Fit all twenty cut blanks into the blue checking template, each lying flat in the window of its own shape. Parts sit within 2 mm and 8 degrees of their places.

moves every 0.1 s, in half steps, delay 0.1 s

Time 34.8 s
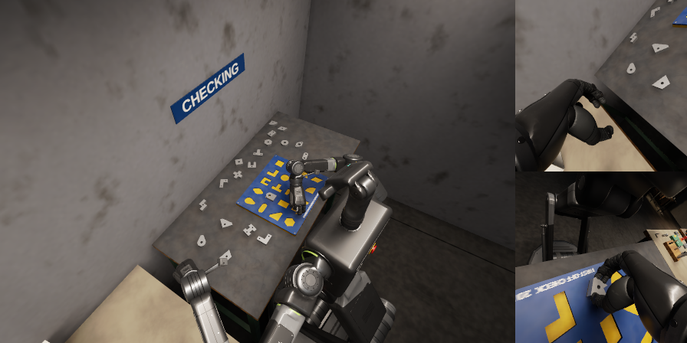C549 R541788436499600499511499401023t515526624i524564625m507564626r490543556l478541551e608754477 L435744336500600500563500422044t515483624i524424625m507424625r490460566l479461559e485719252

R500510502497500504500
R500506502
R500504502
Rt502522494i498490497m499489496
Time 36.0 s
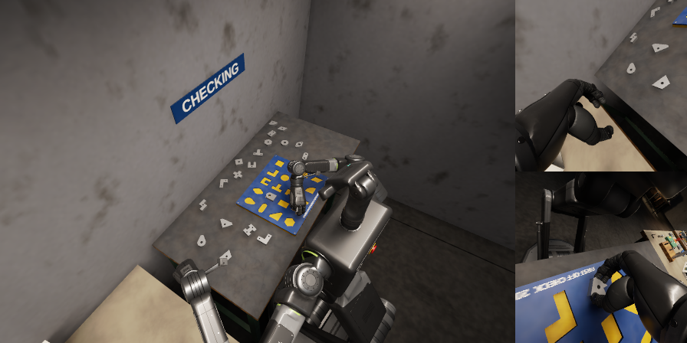C549 R541789436496600497511498401023t515526624i524565626m506564626r490543556l478541551e609754477 L435744336500600500563500422044t515483624i524424625m507424625r490460566l479461559e485719252

hold
R502500502498500498500
R502496500
R502500500
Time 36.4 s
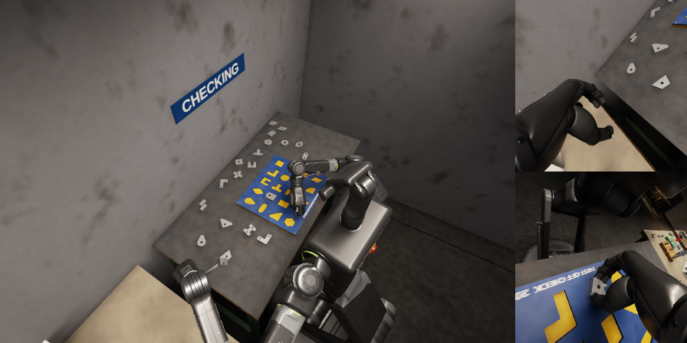C549 R541789436497600497510498401023t515526624i524565626m506564626r490543556l478541551e609754477 L435744336500600500563500422044t515483624i524424625m507424625r490460566l479461559e485719252

R500506500
R500506502
hold
hold
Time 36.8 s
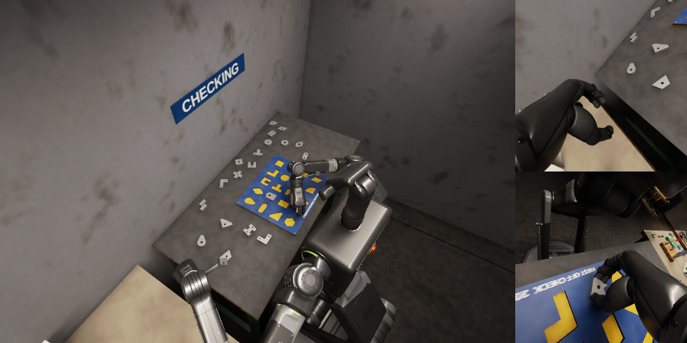C549 R541790435497600497511497401023t515526624i524564625m506564626r490543556l478541551e609754477 L435744336500600500563500422044t515483624i524424625m507424625r490460566l479461559e485719252

R502494502500500502500t502521494m499490496
R502488502
R502488502502498502500
hold
